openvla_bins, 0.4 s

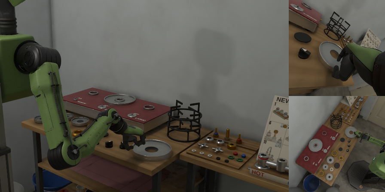R -37 229 1651, 14 91 39, 85 -32 43, 8, tips 18 30 106, 18 64 108, 6 43 75, -10 40 67. Base. Camera 1559, 2 -95 -30

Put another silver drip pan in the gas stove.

129 148 132 130 124 126 23 128 128 128 128 128 128 128 128 128 128 128 128 128 128 128
